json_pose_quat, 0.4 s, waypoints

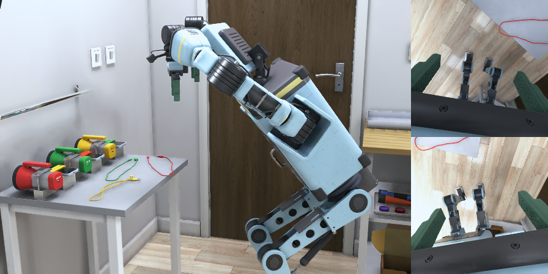R 390 -188 345, 0 0 -100, 0 -100 0, 110. L 491 105 322, 0 0 -100, 0 -100 0, 110. Base. Camera 611 1918 621, -12 -96 -24, -99 13 -1
{"right": {"position": [0.390, -0.188, 0.345], "rotation": [0.001, -1.000, 0.000, 0.000], "gripper": 0.110}, "left": {"position": [0.491, 0.105, 0.322], "rotation": [0.001, -1.000, 0.000, -0.001], "gripper": 0.110}, "base": [0.000, 0.000, 0.000]}

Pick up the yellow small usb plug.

{"right": {"position": [0.390, -0.186, 0.345], "rotation": [0.000, -1.000, 0.000, 0.000]}, "left": {"position": [0.491, 0.106, 0.322], "rotation": [0.000, -1.000, 0.000, 0.000]}, "base": [0.019, 0.028, 0.000]}
